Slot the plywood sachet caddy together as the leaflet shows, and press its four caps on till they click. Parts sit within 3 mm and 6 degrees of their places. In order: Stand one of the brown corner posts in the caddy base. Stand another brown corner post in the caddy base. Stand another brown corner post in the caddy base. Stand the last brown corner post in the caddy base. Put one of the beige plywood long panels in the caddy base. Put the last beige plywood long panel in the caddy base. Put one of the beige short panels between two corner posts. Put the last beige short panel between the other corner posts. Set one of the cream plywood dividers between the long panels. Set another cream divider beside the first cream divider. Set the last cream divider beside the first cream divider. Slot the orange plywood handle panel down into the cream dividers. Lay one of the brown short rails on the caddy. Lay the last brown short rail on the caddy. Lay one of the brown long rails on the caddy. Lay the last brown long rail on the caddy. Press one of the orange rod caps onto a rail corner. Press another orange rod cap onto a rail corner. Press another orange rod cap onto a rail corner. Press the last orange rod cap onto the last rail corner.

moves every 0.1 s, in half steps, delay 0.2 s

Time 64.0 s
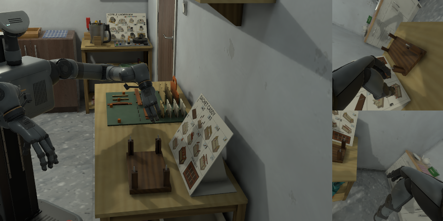C524 R405649498500600500588500452096t517487622i529606623m506607625r482607621e311657508 L488677642536593506485499599033t517478624i526429625m506429625r487460567e416652730

L495500631497466508500
L496500632495458509500
L498500634494454511500
L500502635492452510500
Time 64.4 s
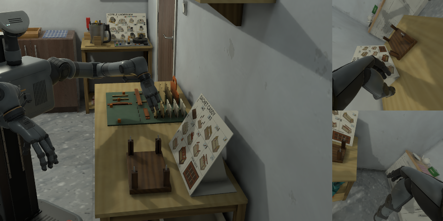C524 R405649498500600500588500452096t517487622i529606623m506607625r482607621e311657508 L486677673529595512460501592033t517478624i526429625m506429625r487460567e399657739

L502502633492448510500
L502502633491446510500
L502504633491444510500
L503506636489444507500
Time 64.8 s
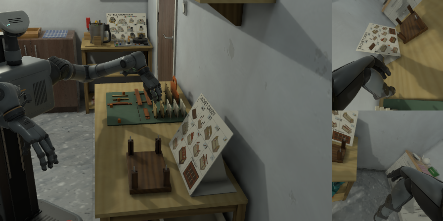C524 R405649498500600500588500452096t517487622i529606623m506607625r482607621e311657508 L486676698519597514433502574033t517478624i526429625m506429625r487460567e386663741

L506504635488444504500
L508506635488444504500
L508506635488446504500
L510508634489448503500e493498502
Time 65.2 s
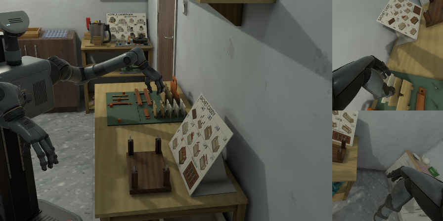C524 R405649498500600500588500452096t517487622i529606623m506607625r482607621e311657508 L487677726509599511409504541033t517478624i526429625m506429625r487460567e380666741

L510508634489450501500e499496502
L512510635490452499500e508494501
L515512633491456497500e516492501
L517514632492462497500
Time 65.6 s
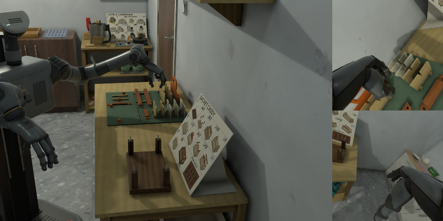C524 R405649498500600500588500452096t517487622i529606623m506607625r482607621e311657508 L489679754506600505400505505033t517478624i526429625m506429625r487460567e380665742

L517518626494468498500
L519522609497482497500
L515528587
L508530553
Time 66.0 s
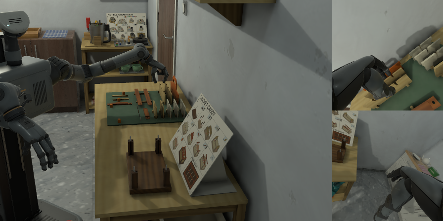C524 R405649498500600500588500452096t517487622i529606623m506607625r482607621e311657508 L492682780506600501402506483033t517478624i526429625m506429625r487460567e388661742

L503530522
L501524504
L500514500
L500508500
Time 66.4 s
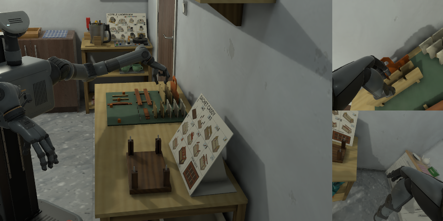C524 R405649498500600500588500452096t517487622i529606623m506607625r482607621e311657508 L494688787507600501402507482033t517478624i526429625m506429625r487460567e391660741

L500504500500498500500
hold
hold
L502508501t500495500i500503500m500503500
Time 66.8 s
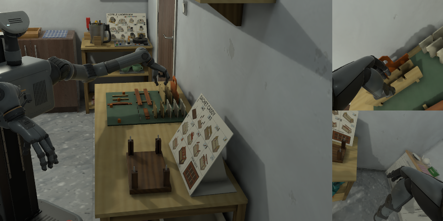C524 R405649498500600500588500452096t517487622i529606623m506607625r482607621e311657508 L494689787507600501402507482033t517478624i526429625m506429625r487460567e391661741

L504516499t500493500i499506500m500505500
L505520497m500505500
L505518497t500495500i500505500m500505500
L503518497t500496498i500502499m500502499
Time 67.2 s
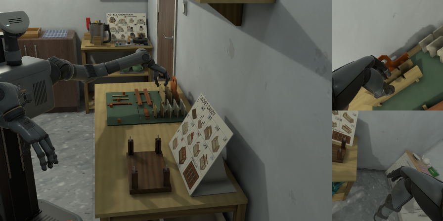C524 R405649498500600500588500452096t517487622i529606623m506607625r482607621e311657508 L494691787507600501402507482022t517472624i525434625m506433625r487460567e391661740

L503518499t500499500i500502500m500502500
L503520499
L502518501m500501500
L500518500m500501500
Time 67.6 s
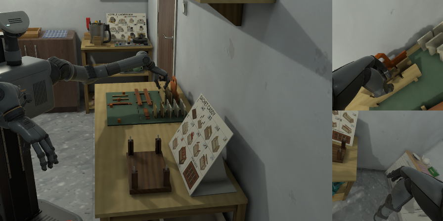C524 R405649498500600500588500452096t517487622i529606623m506607625r482607621e311657508 L495696787507600501402507482017t517470624i525436625m506436625r487460567e392663740

L500516500
L500512500
L500508500
hold
